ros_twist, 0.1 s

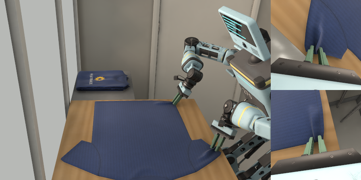R 484 -208 17, 50 -3 -86, -7 -100 0, 16. L 417 248 17, 38 20 -90, 47 -88 0, 17. Base. Camera 997 1276 874, -16 -88 -45, -99 16 3

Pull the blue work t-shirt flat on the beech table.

right_twist: {linear: {x: -0.001, y: 0.011, z: 0.005}, angular: {x: -0.03, y: 0.01, z: 0.00}}
right_gripper: {position: 0.012}
left_twist: {linear: {x: -0.006, y: -0.004, z: -0.001}, angular: {x: 0.05, y: 0.00, z: 0.00}}
left_gripper: {position: 0.012}
cmd_vel: {linear: {x: 0.000, y: 0.000}, angular: {z: 0.00}}
